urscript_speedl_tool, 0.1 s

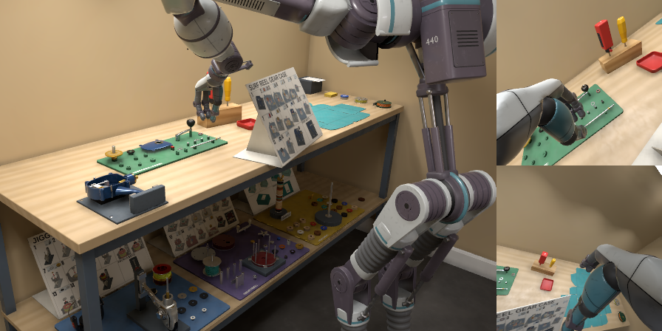R 166 18 1767, 0 100 0, -44 0 90, 119, tips 21 -14 152, 30 130 154, 6 130 155. L -124 447 1594, 1 100 0, 69 0 -72, 17, tips 22 -39 153, 33 -77 154, 9 -77 155. Base. Camera 584, 1 37 93, 100 -3 0

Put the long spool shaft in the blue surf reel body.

speedl(in_tool([0.000, 0.000, 0.000, 0.00, 0.00, 0.00]), a=5) # right
rq_move(0) # right
set_thumb([0.000, 0.000, 0.000]) # right
set_index([0.000, 0.000, 0.000]) # right
set_middle([0.000, 0.000, 0.000]) # right
speedl(in_tool([0.022, -0.109, 0.184, -0.01, 0.00, -0.26]), a=5) # left
rq_move(218) # left
set_thumb([0.000, 0.000, 0.000]) # left
set_index([0.000, 0.000, 0.000]) # left
set_middle([0.000, 0.000, 0.000]) # left
set_base([0.000, 0.000, 0.00])
